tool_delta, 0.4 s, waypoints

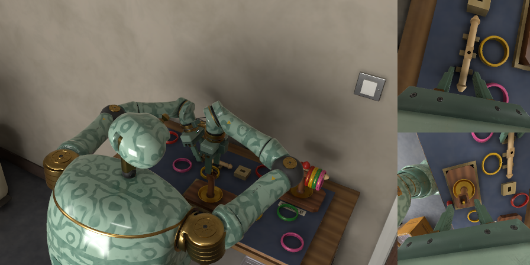R 81 1051 1182, -1 100 0, 50 1 87, 48. L 52 1200 1413, 37 91 -21, -50 1 -87, 44. Base. Camera 2085, 2 61 79, 100 -3 0

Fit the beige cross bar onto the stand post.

R500500500 L499500500500500500464 B500500500
